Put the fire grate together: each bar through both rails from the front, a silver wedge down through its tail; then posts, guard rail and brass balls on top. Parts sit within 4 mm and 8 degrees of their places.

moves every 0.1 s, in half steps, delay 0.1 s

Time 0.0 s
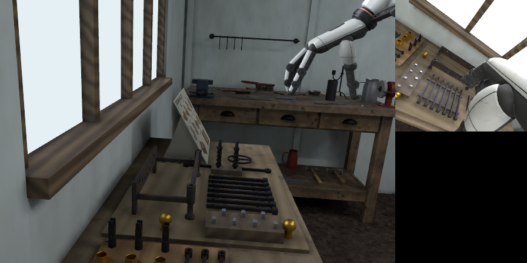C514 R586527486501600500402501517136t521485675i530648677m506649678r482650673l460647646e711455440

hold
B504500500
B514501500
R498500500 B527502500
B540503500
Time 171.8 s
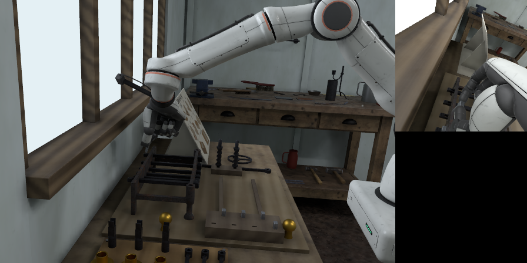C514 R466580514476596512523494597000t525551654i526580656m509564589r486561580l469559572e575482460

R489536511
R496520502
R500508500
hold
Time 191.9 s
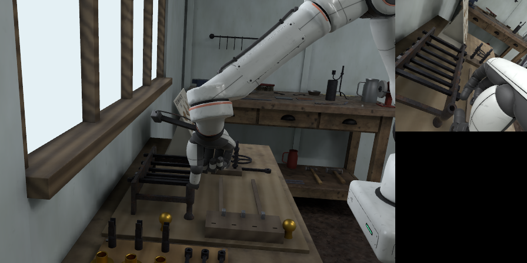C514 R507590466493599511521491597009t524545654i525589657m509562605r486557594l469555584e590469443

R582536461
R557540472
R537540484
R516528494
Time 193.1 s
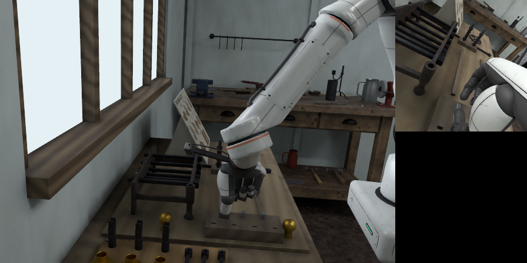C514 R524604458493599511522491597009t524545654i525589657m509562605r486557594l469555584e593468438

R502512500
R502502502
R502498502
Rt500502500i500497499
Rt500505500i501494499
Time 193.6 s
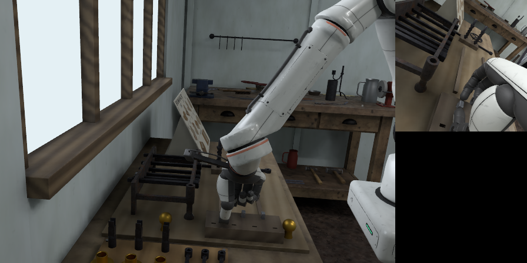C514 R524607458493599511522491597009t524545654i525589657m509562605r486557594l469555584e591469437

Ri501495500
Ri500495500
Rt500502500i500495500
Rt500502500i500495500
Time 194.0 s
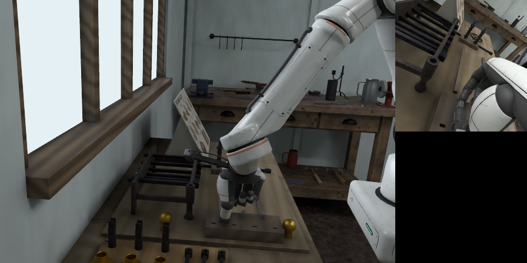C514 R524607458493599511522491597002t524549654i525584657m509562605r486557594l469555584e591469437

Rt500501499i500498498
Rt501506496i501493495m500500496r500501497l501501497
Rt502512494i503488493r500500496l501501496
Rt502513494m500500495r500500496
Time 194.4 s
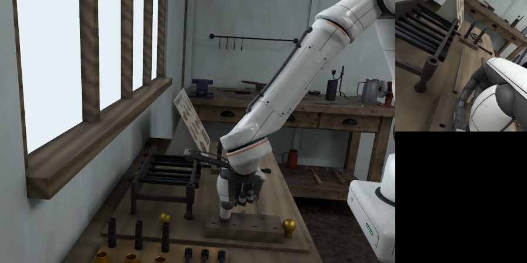C514 R524607458493599511522491597000t524550654i526581656m509562604r486557593l470555584e591469437

Rt501513494i502487494m500500495r500500496l501501496
Rr500500496
Rt502513494m500500496r500500496l501501497
Rm500500496r499501496l500501497
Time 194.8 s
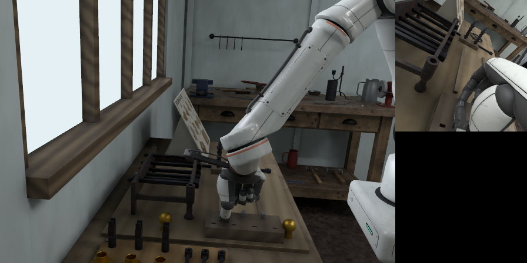C514 R524607458493599511522491597000t524551654i526580656m509562597r486557587l470557578e591469437

hold
R502496502t502514494m500500496r500501496l500501497
R502480502
R500460502m500501497r500501497l500501497
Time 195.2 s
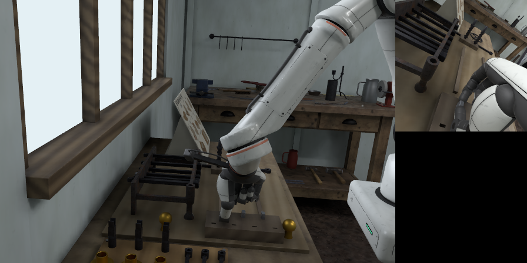C514 R524607458493599511522491597000t525551654i526580656m509562593r486558583l470558575e592469437

R500446502
R500436504500500502500m500502498r499502499
R497420506500500504500
R493408513500502504500
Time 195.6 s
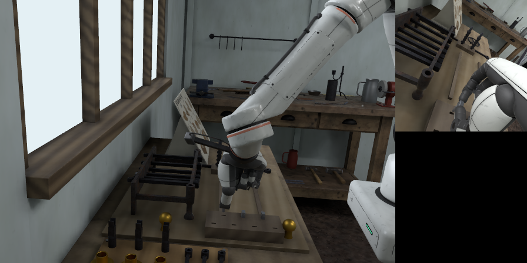C514 R523596458493599511522491597000t524551654i526580656m509563590r486559580l469559572e598465440

R484404524500502504500r500502499
R473406535500500504500
R463420548503500506500
R452434559503500506500
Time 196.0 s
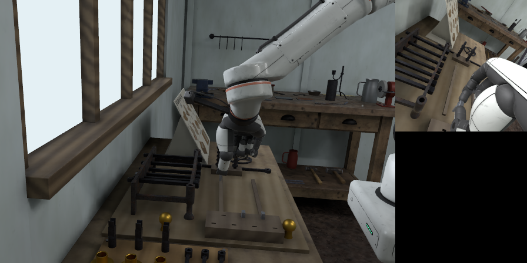C514 R519575463489599510522492597000t524551654i526580656m509564589r486561580l469559572e609460444

R441452570501500506500
R437468575501500506500
R434486579503500506500
R432498579503500508500
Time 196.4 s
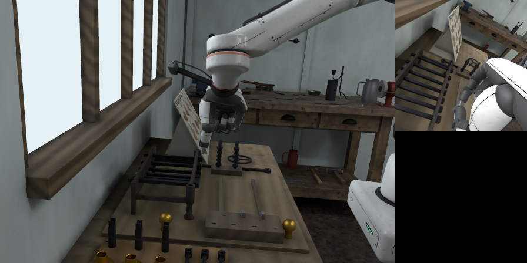C514 R507564477486598510523493597000t524551654i526580656m509564589r486561579l469559572e607460448

R434508579503500508500
R434514579503500508500
R436524579501500508500
R438528577501500508500
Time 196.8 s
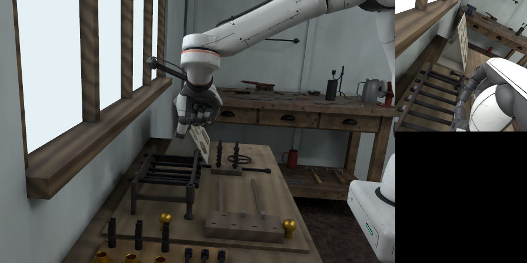C514 R492566494482598511523493597000t524551654i526580656m509564589r486561579l469559572e595466452

R437532575503500508500
R437536573503500510500
R437542573503500510500
R441544570501500508500
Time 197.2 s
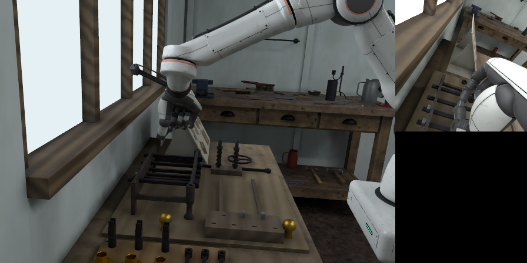C514 R477573510478597511523494597000t524551654i526580656m509564589r486561579l469559572e583474458

R448542562501500508500
R461536548
R477528529503500506500
R489522513
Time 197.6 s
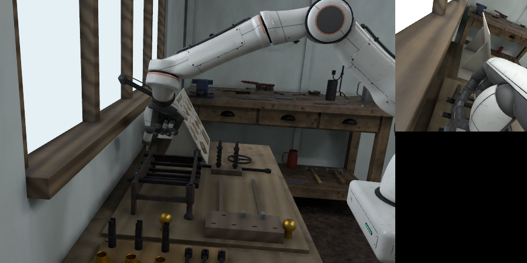C514 R466581524475596511524495597000t524551654i526580656m509564589r486561579l469559572e573485465

R496512502
R500504500
hold
hold
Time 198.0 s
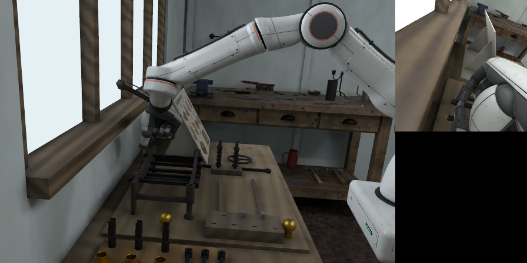C514 R464585526474596512524494597000t524551654i526580656m509564589r486561579l469559572e571487465

R502504498499496490500
R504510496498492478500
R503512494497490474500
R503512494499490474500
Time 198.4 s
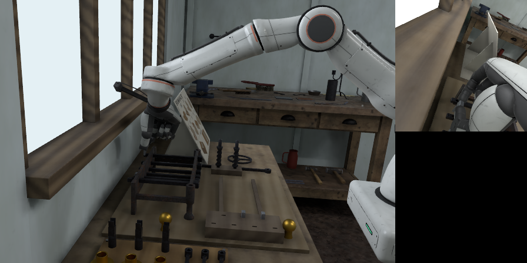C514 R464586525481598511521493598000t524551654i526580656m509564589r486561579l469559572e569489466

R502514498500494482500
R502516500499498492500
R502512500
R502506500
